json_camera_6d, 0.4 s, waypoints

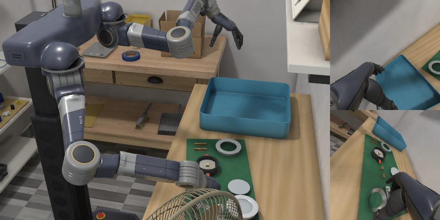R 124 305 1325, 3 85 53, 58 -44 68, 60, tips 15 -4 125, 15 97 126, 6 44 74, -10 41 66, -21 39 59. L 257 -275 1687, 2 85 53, -97 -11 21, 96, tips 15 12 123, 21 -106 124, 4 -106 125, -13 -107 122, -28 -104 102. Base. Camera 1839, -2 -85 -52
{"right": {"position": [0.124, 0.305, 1.325], "rotation": [-0.813, -0.284, 0.508, 0.581, -0.444, 0.682], "gripper": 0.060, "thumb": [0.015, -0.004, 0.125], "index": [0.015, 0.097, 0.126], "middle": [0.006, 0.044, 0.074], "ring": [-0.010, 0.041, 0.066], "little": [-0.021, 0.039, 0.059]}, "left": {"position": [0.257, -0.275, 1.687], "rotation": [-0.235, 0.516, -0.824, -0.972, -0.105, 0.211], "gripper": 0.096, "thumb": [0.015, 0.012, 0.123], "index": [0.021, -0.106, 0.124], "middle": [0.004, -0.106, 0.125], "ring": [-0.013, -0.107, 0.122], "little": [-0.028, -0.104, 0.102]}, "base": [0.000, 0.000, 0.000]}

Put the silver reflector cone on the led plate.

{"right": {"position": [0.123, 0.314, 1.324], "rotation": [-0.832, -0.270, 0.486, 0.555, -0.449, 0.701], "gripper": 0.060, "thumb": [0.015, -0.004, 0.125], "index": [0.015, 0.097, 0.126], "middle": [0.006, 0.043, 0.073], "ring": [-0.010, 0.040, 0.065], "little": [-0.022, 0.039, 0.059]}, "left": {"position": [0.256, -0.275, 1.686], "rotation": [-0.235, 0.516, -0.824, -0.972, -0.105, 0.211], "gripper": 0.096, "thumb": [0.015, 0.012, 0.123], "index": [0.021, -0.106, 0.124], "middle": [0.004, -0.106, 0.125], "ring": [-0.013, -0.107, 0.122], "little": [-0.028, -0.104, 0.102]}, "base": [0.000, 0.000, 0.000]}
